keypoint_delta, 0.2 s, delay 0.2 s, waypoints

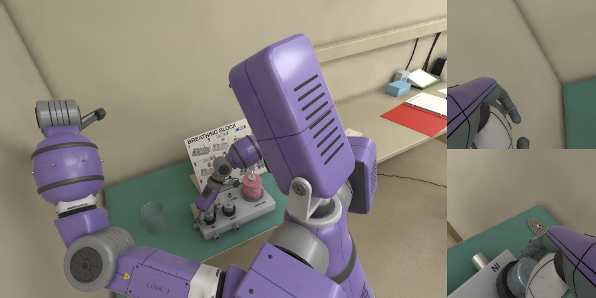R -114 834 639, 0 100 2, -73 2 -68, 52, tips 16 16 124, 24 82 125, 6 82 125, -10 41 58. L -426 425 510, 0 100 1, 82 0 -57, 12, tips 17 -28 106, 17 -66 108, 6 -43 74, -10 -41 66. Base. Camera 910, -4 61 79, 100 7 0

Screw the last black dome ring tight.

R501500500506500459498500536t501512498i499493499m500492499r500501498 L500500500500499500500499500t500501501i500501500m500500499r500500499 B500500500
